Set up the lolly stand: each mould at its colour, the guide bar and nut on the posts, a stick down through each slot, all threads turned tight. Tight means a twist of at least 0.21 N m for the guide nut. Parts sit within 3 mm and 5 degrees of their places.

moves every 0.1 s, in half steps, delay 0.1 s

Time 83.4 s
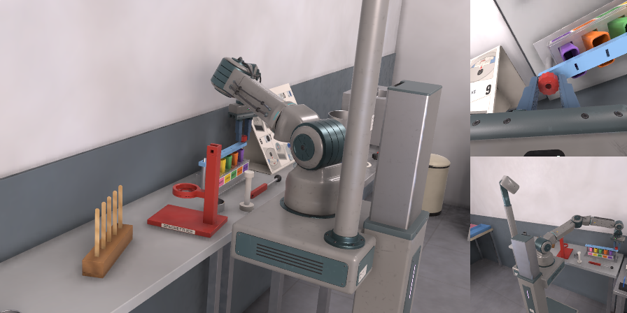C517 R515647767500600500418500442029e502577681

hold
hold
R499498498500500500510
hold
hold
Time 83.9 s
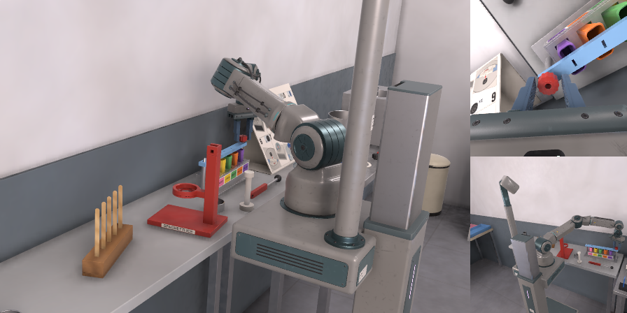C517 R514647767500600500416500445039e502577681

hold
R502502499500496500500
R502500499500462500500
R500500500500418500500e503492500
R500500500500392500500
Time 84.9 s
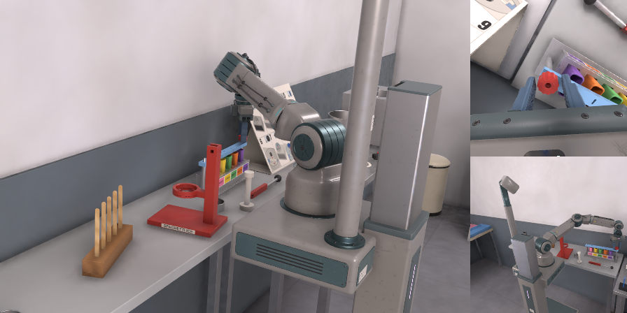C517 R514647767500600500524500403039e504573681

R500500500500386500500
R500500500499386498500
R500498500499384498500
R503500500499384498500e513486503
R502500499497386500500
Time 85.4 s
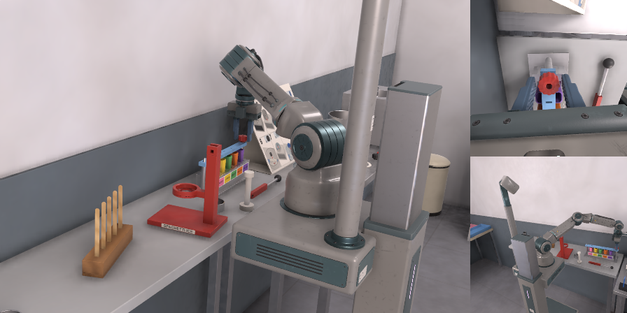C517 R515647767500600500598500482039e508568681

R500500500497386500500
R501498502500386500500
R500500500500386500500e511486501
R500500500499386498500
R500502500499384498500
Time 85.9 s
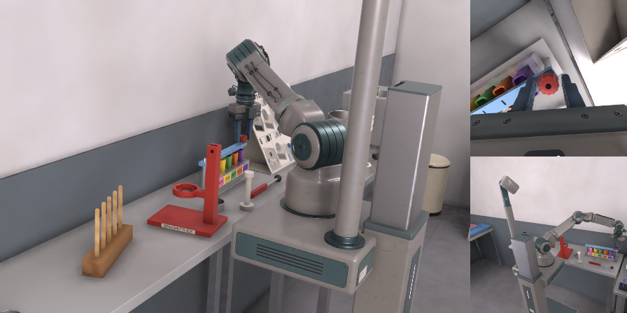C517 R515647767500600500565500576039e512564683

R500500500500384500500
R502498499500388500500
R500500500499424498500e510494502
R500498500499468498500
R499500498
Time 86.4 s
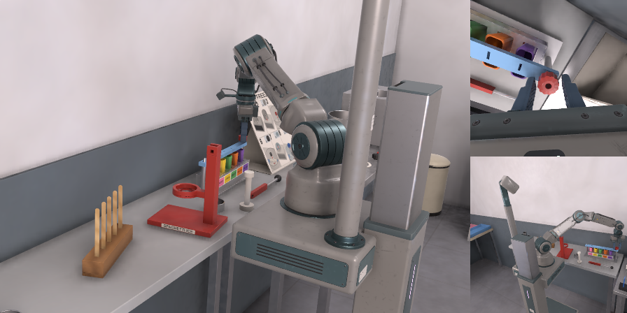C517 R515647767500600500495500600039e516561683

hold
R500500500500500500486
R500500500
hold
hold
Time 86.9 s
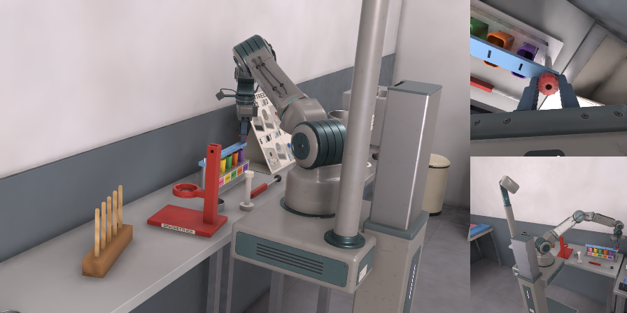C517 R514647767500600500493500600028e516561683

R502500499500504500500
R502500499501538502500
R500500500501582502500
R500500500501610502500
R500500500501614502500e478518495
R500500500500590500500
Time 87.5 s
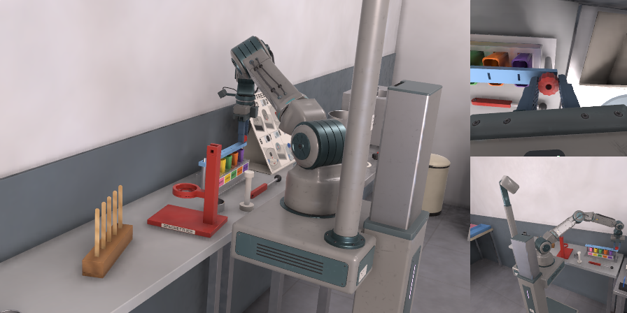C517 R514647767500600500551500586029e513564683

R500500500502560499500
R500500500502542499500
R500500500502538499500
R500500500500538500500
R500500500500540500500
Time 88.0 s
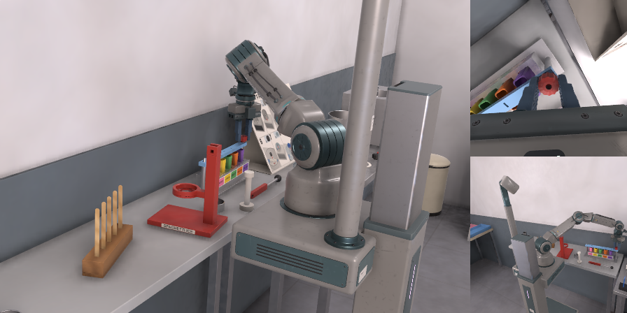C517 R515647767500600500585500553029e511565682

R500500500502564499500
R500500500503592500500e481514495
R499500498503610500500
R499500498502612499500
R499500498500590500500
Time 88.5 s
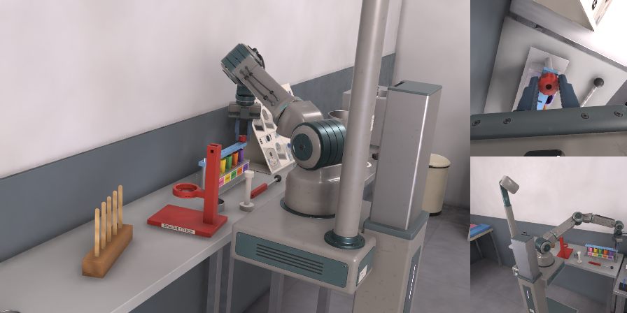C517 R515647767500600500597500478029e507569682

R499500498500560500500
R499500498500542500500
R499500498500538500500e490510498
R499500498500538500500
R499500498500540500500
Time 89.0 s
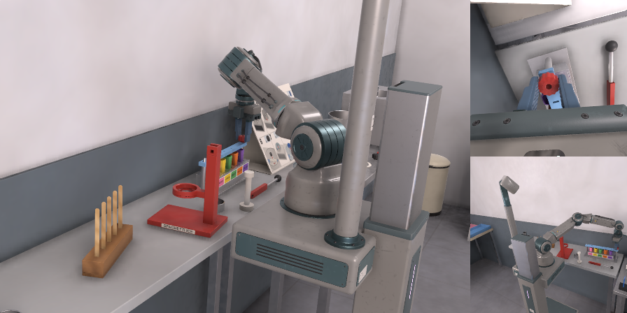C517 R515648767500600500574500433029e506571681

R499500498501564502500
R499500498503592500500
R499500498503610500500e485518497
R499500498501614502500
R499500498501614502500
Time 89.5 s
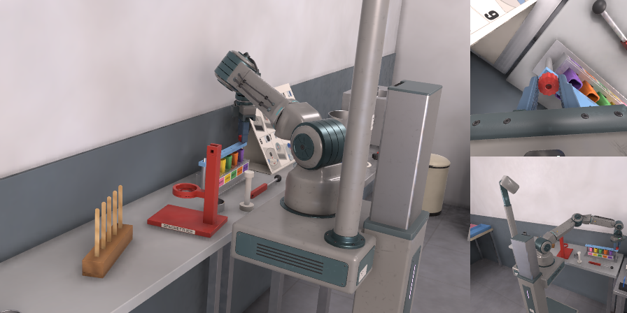C517 R515648767500600500519500402029e504573681

R499500498501616502500
R499500498503616500500e487518497
R499500498503612500500
R499498498502578499500
R499498498500534500500
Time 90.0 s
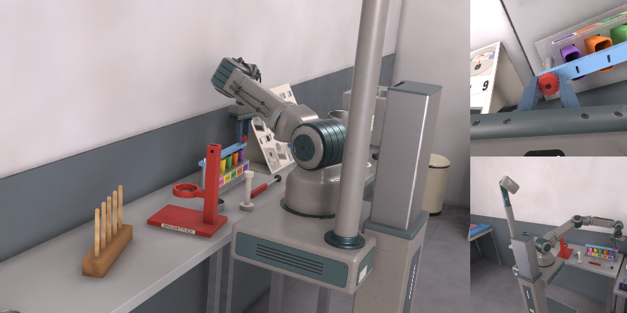C517 R515648767500600500420500440029e502578681

hold
hold
R499498498500498500510
hold
hold
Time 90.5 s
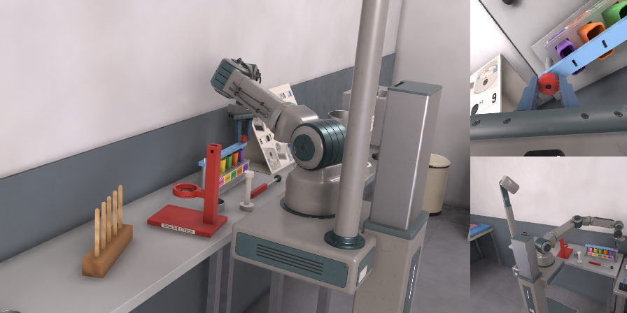C517 R515648767500600500416500446039e502578681

R500500500
R500500500500498500500
R500500500500464500500
R500500500500420500500e503492500
R500500500500394500500
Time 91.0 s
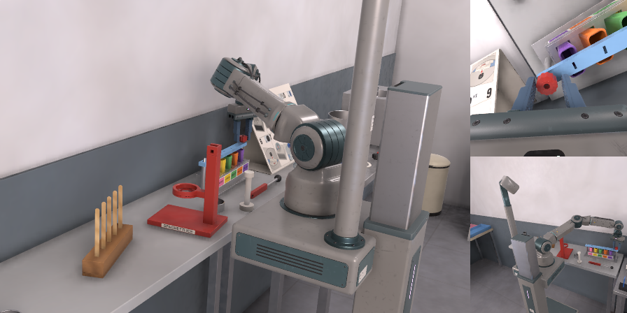C517 R514647767500600500434500425039e502577681

R502500499499390498500
R500500500499388498500e507486499
R501498502499388498500
R500500500497388500500
R502500499498388501500e510488502
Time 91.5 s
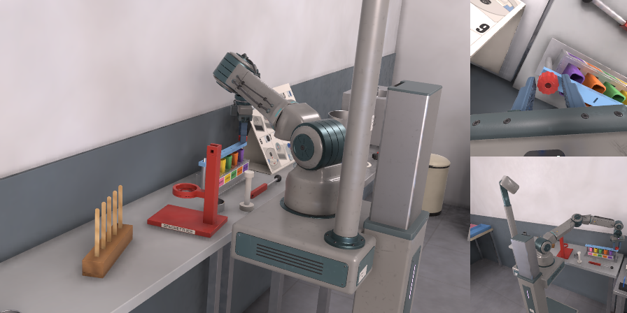C517 R514648767500600500519500402039e504574681

R501500502500388500500
R500500500499390498500
R500498500499390498500
R503498500497388500500
R500500500497388500500e513488503
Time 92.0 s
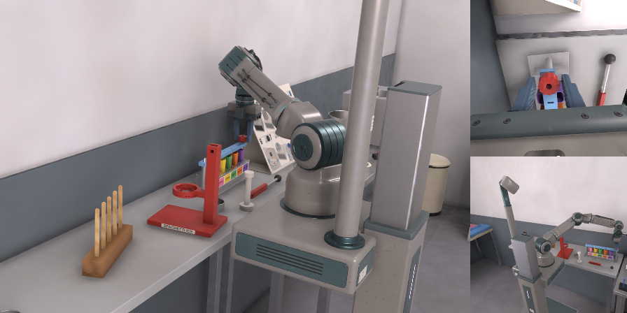C517 R515647767500600500597500475039e508568682

R500500500500388500500
R500502500500390500500
R502500499499390498500
R500498500499388498500e515488503
R500498500499390498500
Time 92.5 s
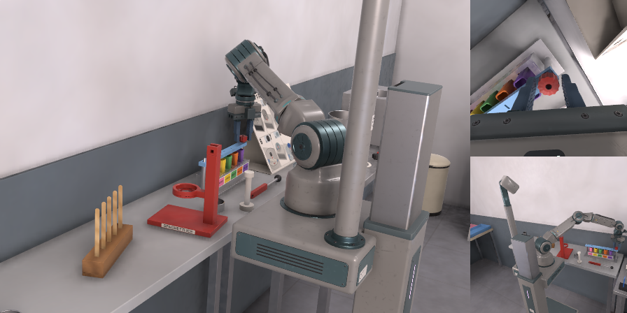C517 R515648767500600500579500561039e511565682

R500500500500424500500
hold
hold
R500500500500500500500
hold
R500500500500500500486
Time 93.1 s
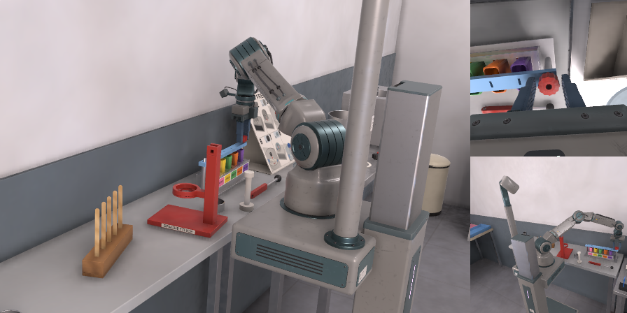C517 R514647767500600500545500589039e514563683

hold
hold
hold
R500500500500504500500
R500500500500538500500
R500500500500580500500e483514498
